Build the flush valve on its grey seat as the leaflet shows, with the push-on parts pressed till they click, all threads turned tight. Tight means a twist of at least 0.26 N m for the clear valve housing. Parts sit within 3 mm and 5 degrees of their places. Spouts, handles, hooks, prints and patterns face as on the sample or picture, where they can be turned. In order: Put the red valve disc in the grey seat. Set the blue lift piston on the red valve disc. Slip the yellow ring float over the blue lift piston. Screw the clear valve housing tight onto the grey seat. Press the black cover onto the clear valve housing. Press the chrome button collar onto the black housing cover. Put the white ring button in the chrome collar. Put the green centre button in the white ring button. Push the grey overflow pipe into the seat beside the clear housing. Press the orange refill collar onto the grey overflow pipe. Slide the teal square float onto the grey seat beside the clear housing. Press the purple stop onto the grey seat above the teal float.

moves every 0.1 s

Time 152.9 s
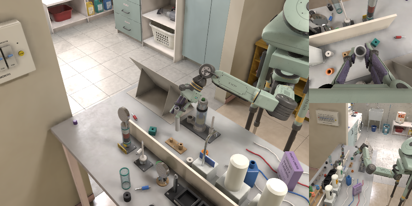C539 R527722502447579470454502589022e638697480

R528489545497485498500e484489513
R529495546496485504500
R530500545497486507500
R530507538499489506500
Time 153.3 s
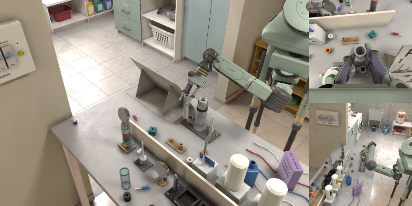C539 R538719519451576458438504579022e633691485

R525514527501493504500
R515517514
R506516504501499500500
R501509500
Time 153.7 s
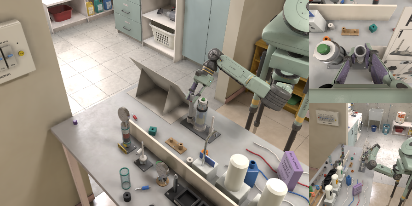C539 R547725529451574454431500573022e632691486

hold
hold
R500503500
R499507500499500500500
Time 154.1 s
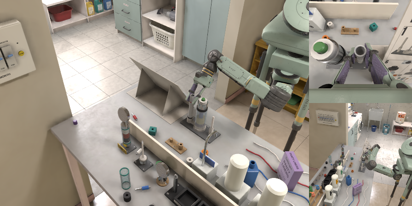C539 R547727529451574454431500573022e632691486

R499508500
R500507500
hold
hold
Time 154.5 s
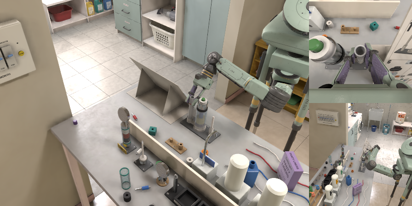C539 R547729529451573453431501573022e632692486

hold
R500504500
R500509500
R500512500
R500512500
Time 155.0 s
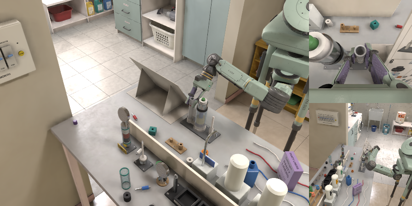C539 R547733529451574453431501573022e631693485

R500512500
R500512500
R499516500
R498519499
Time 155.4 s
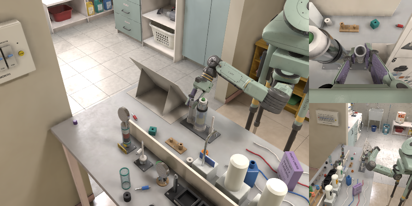C539 R548734529450573452431501573022e631694485

R498519499
hold
hold
R498509499
R499500499
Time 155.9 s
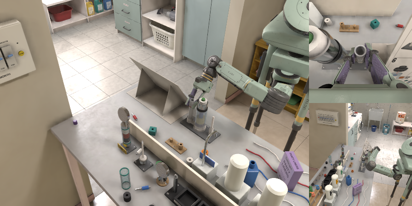C539 R547734529450573453431500573022e631694485

R499498499
hold
hold
R500499500500500499512
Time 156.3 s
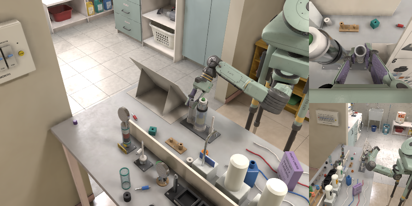C539 R547734529451573453431500573022e632694485

hold
R500500500
hold
hold
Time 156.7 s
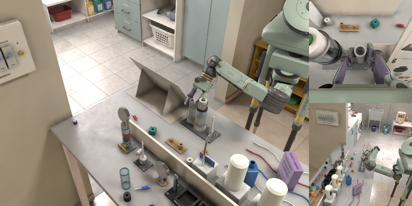C539 R547734529451574453431501573034e631694485

hold
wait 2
R504494504e499500501
R509487509
R513480513
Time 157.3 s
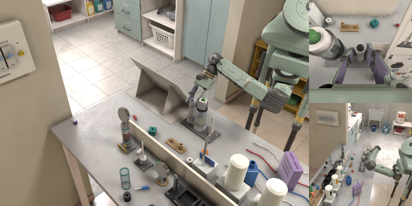C539 R550731531451574453431501573034e631693485

R513476514
R505471510
R495466503501500500521
R489461493502501500500
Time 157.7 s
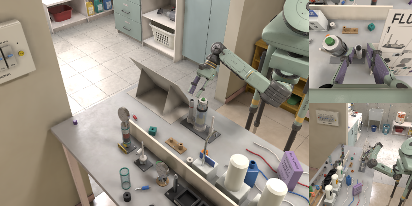C539 R551717534451574454432500573036e631687489

R488460482502502501500
R491469468503503502500
R495481456504505502500e524515478
R500497450504506501500e528525473
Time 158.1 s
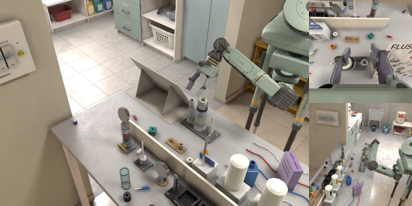C539 R548705522448575460435496576055e638688484

R503509449503506501500
R506517451502506501500
R508522454500505500500
R509528456499505500500
